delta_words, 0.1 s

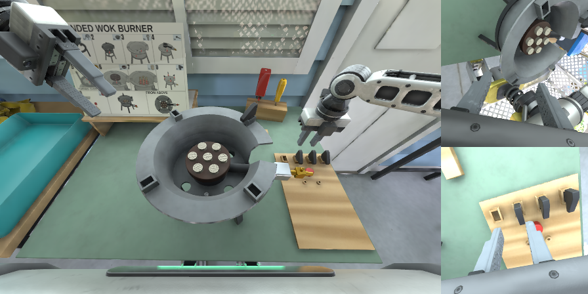R 292 381 319, 0 100 0, 100 0 -7, 32. L -225 160 234, 59 74 -33, 78 -63 0, 62. Base. Head 0 52. Camera 494, 0 79 62, 100 0 0

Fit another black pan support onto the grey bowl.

R right 9 down 35 near 1 ccw 3 L right 0 B500500500 E501499
